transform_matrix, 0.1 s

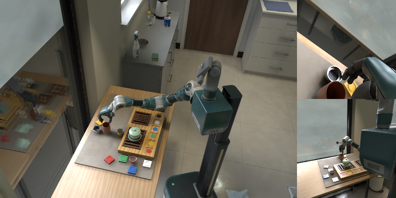R 624 -326 126, 0 -1 -100, 89 -45 1, 40, tips 15 19 124, 24 74 125, 6 75 125, -10 40 66, -21 39 60. Base. Camera 703 1066 1538, -20 -73 -66, -97 23 4
matrix: 0.446 0.895 0.004 0.624 0.895 -0.446 -0.005 -0.326 -0.003 0.006 -1.000 0.126; gripper: 0.040; thumb: 0.015 0.019 0.124; index: 0.024 0.074 0.125; middle: 0.006 0.075 0.125; ring: -0.010 0.040 0.066; little: -0.021 0.039 0.060
base: 0.000 0.000 0.000

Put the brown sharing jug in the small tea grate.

matrix: 0.439 0.898 0.001 0.623 0.898 -0.439 -0.004 -0.326 -0.003 0.003 -1.000 0.105; gripper: 0.060; thumb: 0.015 0.008 0.124; index: 0.024 0.085 0.125; middle: 0.006 0.085 0.125; little: -0.021 0.039 0.059
